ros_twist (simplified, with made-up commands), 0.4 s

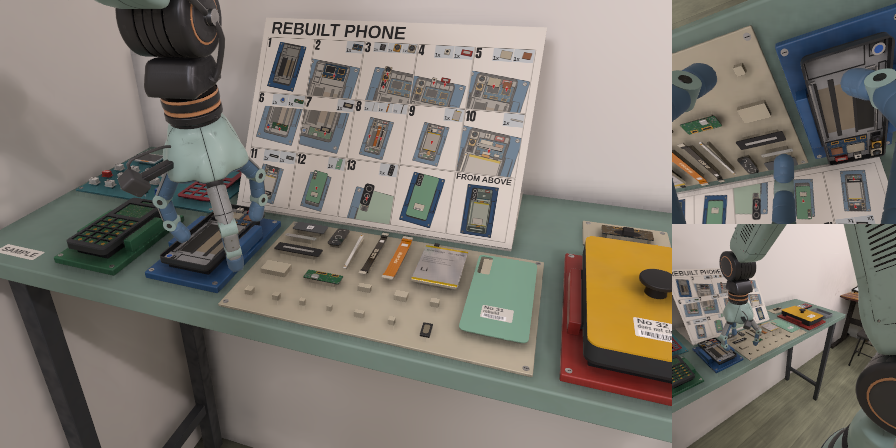R 432 31 69, 12 -1 -99, 69 72 8, 93, tips 0 -59 147, 45 26 147, -45 26 147. Camera -39 -345 397, 79 38 -48, 42 -91 -2

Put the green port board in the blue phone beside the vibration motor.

twist: {linear: {x: 0.059, y: -0.123, z: -0.004}, angular: {x: -0.05, y: -0.22, z: 0.39}}
gripper: {position: 0.061}
thumb: {thumb_x: 0.000, thumb_y: 0.027, thumb_z: 0.000}
index: {index_x: -0.028, index_y: -0.016, index_z: 0.000}
middle: {middle_x: 0.026, middle_y: -0.015, middle_z: 0.000}
